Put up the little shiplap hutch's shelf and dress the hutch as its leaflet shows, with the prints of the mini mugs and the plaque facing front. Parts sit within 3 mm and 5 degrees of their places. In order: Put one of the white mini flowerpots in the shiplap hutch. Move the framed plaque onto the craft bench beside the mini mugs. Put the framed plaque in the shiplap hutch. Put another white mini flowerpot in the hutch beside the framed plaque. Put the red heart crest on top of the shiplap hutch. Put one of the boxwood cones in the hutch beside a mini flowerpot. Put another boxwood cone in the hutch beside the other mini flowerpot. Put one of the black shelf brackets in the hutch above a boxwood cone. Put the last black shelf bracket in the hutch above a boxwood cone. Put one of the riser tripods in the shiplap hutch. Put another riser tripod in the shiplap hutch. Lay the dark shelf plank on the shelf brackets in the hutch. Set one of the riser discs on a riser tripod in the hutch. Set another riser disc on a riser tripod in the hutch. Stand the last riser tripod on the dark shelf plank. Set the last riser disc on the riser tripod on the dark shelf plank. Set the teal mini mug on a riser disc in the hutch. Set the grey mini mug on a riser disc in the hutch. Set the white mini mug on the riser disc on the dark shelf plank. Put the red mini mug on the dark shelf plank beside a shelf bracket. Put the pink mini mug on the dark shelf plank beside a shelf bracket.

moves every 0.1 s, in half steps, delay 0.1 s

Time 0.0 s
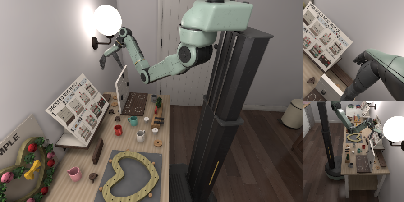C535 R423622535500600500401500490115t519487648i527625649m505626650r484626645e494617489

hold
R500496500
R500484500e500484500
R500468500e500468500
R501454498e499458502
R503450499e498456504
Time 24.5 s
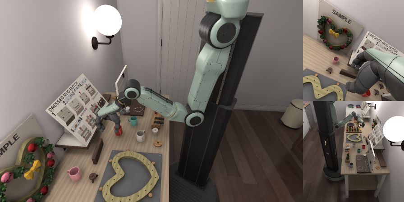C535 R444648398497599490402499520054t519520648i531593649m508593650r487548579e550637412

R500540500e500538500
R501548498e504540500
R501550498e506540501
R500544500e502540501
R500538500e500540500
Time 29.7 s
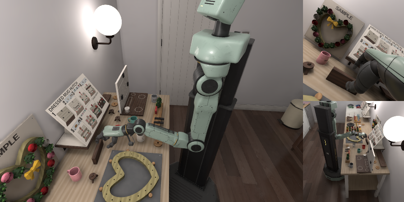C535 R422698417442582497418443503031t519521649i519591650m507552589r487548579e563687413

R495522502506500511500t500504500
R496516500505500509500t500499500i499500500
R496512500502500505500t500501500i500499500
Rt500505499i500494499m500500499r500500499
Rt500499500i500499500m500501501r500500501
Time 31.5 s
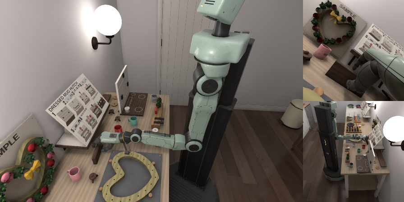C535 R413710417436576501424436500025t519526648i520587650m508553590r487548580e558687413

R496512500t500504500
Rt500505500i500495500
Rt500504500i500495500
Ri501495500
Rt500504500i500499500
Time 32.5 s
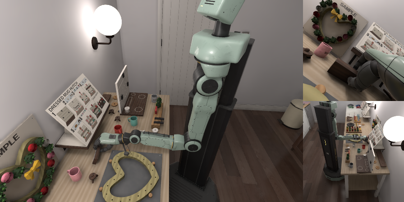C535 R412712418436577501423436500007t520536648i521573649m508552586r487548576e558687413

Rr500500497
Ri502488497m500500496r500500497
Rt502515496m500500496r500501497
R503498499t502516496i502487497r500501497
R514492498i502486496m500500496r500501497
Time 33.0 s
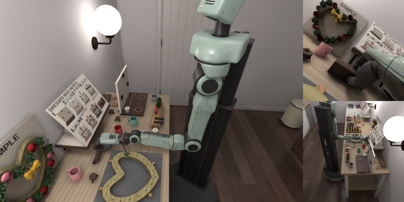C535 R412712417436577501423436500007t520537648i521573649m508552580r487549571e558687413

R525486498
R528482497498506499500t502517495m500501497r500501498
R528484497500512496500
R525484498501514494500
R521484503501516494500m500501499r500502499
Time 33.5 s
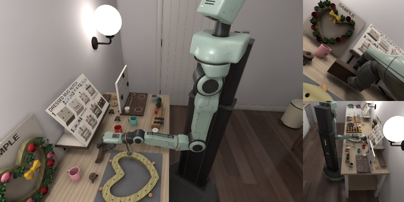C535 R420708417438578505422438506007t520537648i521573649m508553576r487550569e565687413

R517482506501520494500
R518482508501522494500
R525476513499526493500
R534468522498532490500
R541462532497536488500
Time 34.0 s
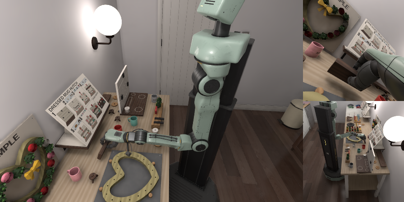C535 R427701421447582518422443525008t520537648i521573649m508554576r487552568e567687413

R544462540497536488500
R546464543497536488500
R547466546497536488500
R548468548495536487500
R549472553495536487500
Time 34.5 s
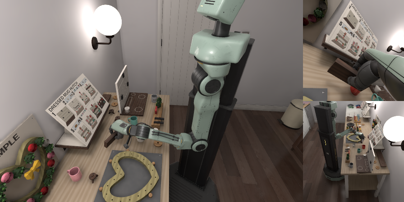C535 R441692434464588530430453554008t520537648i521573649m508554576r487552568e565687414

R550478555494536489500
R551484556492536488500
R551490558492536490500
R547494556492536490500
R546502554492536490500
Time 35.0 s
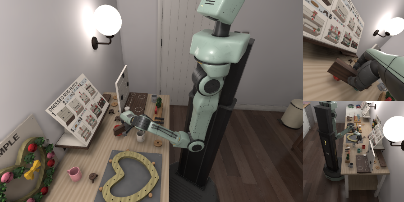C535 R454688448481593532447463576008t520537648i521573649m508554576r487552568e561687413

R544510553492536490500
R540518551491536491500
R536524547490536493500
R532532541490536493500
R529540537489536495500
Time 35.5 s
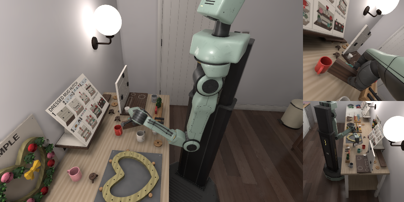C535 R467692462497596526475474593008t520537648i521573649m508554576r487552568e555687413

R524546530489536495500
R516548523489534495500
R509542515490528498500
R505534509492522499500
R503526503496514498500t503517495
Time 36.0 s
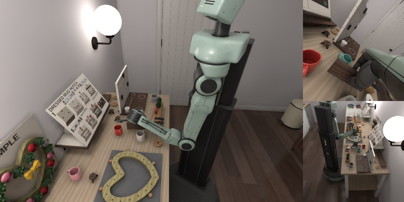C535 R472706468506599515507485599008t520537648i521573649m508554576r487552568e549687415

R500520500498506499500
R500512500
hold
R500500500
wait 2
R499502497502500501500
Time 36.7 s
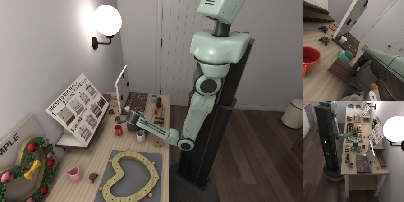C535 R472709468507599514509486599008t521537648i521573649m508554576r487552568e548686415

R497504497506500501500
R495504496509498500500
R494504495511496500500
R494506495509496500500
R497506497506498501500
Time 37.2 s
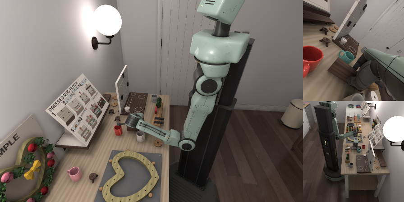C535 R471710468507598521508479597008t521537648i521573649m508554576r487552568e550687414

R498508499
R500508500
hold
R500502500
hold
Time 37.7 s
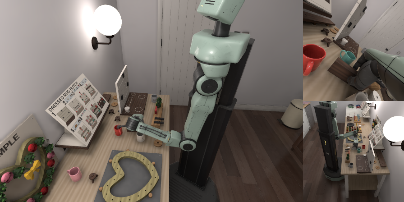C535 R470712468506597523507477597008t521537648i521573649m508554576r487552568e551687414

hold
Rt501510497i501491497
Rt500502500i500499500
Rt500499500i500501500
hold
Rt500499500i500501500
Rt500499500
Rt500496500i499504500
Rt500496500
Rm500500501r500499501
Ri500502500m500499506r500498505
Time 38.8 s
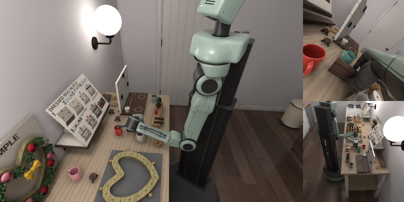C535 R470712468506597523507477597016t520531648i520579650m508554576r487552568e551687414

R500496500t500499500i500502500m500499505r500497508
R500490500t499499500m500499509r500497508
R500482500m500500504r500499506
R500472500r500499504
R500468500m500500503r500500503
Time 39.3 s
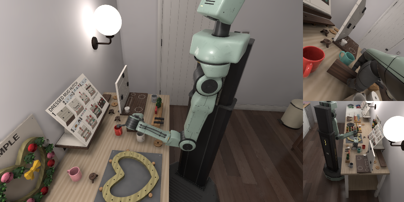C535 R470708468506597523507477597018t520530648i520581650m508553584r487549578e550687414

R500470500501500498500
R500476500
R500488500m500500503
R500496500
hold
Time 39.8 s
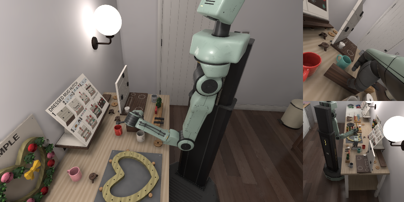C535 R470703468507597523507477597017t520530648i520581650m508552589r487548580e548686415

Rm500500501
R500496500i500501500
R497484503
R490468507
R479454512
R469448519
